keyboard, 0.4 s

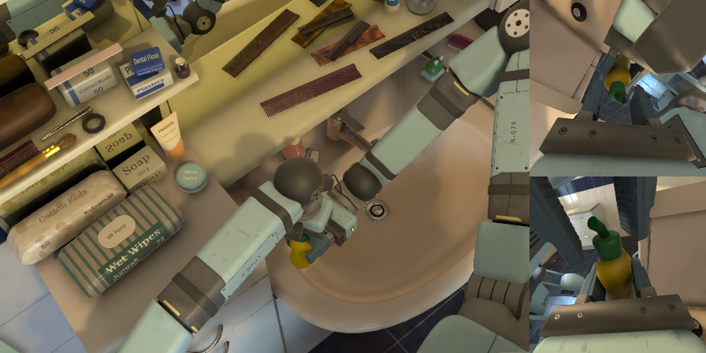R -23 1100 490, -69 9 -72, -72 0 70, 40. L -20 1034 491, 0 100 0, 92 0 -40, 44. Camera 1322, -7 86 50, 100 8 0

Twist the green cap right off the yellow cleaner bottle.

R> x5 L> f9
